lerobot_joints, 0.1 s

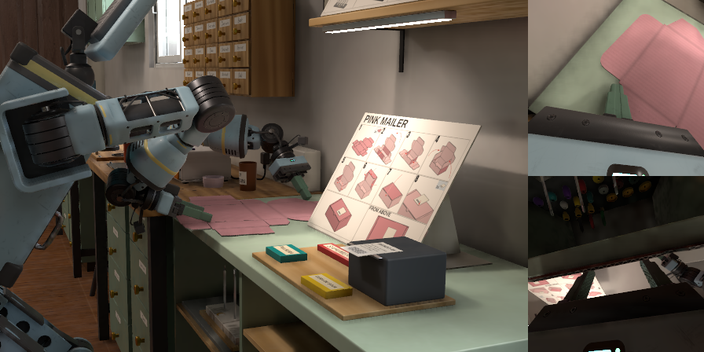R joints 136 -6 -130 136 -148 112 -30, 420 -36 16, 93 0 -36, 0 100 0, 80. L joints 115 20 -84 42 -63 57 -56, 754 128 16, 29 -62 -72, -91 -41 -1, 0. Torso joints 319. Base. Camera 69 -1664 362, 30 94 -15, 95 -30 0
{"right_j1.pos": 136.4, "right_j2.pos": -6.0, "right_j3.pos": -130.4, "right_j4.pos": 135.9, "right_j5.pos": -148.3, "right_j6.pos": 112.0, "right_j7.pos": -29.5, "right_grip.pos": 73, "left_j1.pos": 114.6, "left_j2.pos": 20.4, "left_j3.pos": -83.5, "left_j4.pos": 41.7, "left_j5.pos": -63.3, "left_j6.pos": 57.4, "left_j7.pos": -56.2, "left_grip.pos": 0, "t1.pos": 318.9, "forward.pos": 0.0, "left.pos": 0.0, "turn_left.pos": 0.0}

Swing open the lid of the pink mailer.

{"right_j1.pos": 135.9, "right_j2.pos": -5.2, "right_j3.pos": -130.8, "right_j4.pos": 135.6, "right_j5.pos": -148.1, "right_j6.pos": 109.3, "right_j7.pos": -29.9, "right_grip.pos": 73, "left_j1.pos": 115.0, "left_j2.pos": 20.2, "left_j3.pos": -83.1, "left_j4.pos": 41.4, "left_j5.pos": -62.6, "left_j6.pos": 59.3, "left_j7.pos": -57.1, "left_grip.pos": 0, "t1.pos": 318.3, "forward.pos": -0.1, "left.pos": 0.0, "turn_left.pos": 0.0}
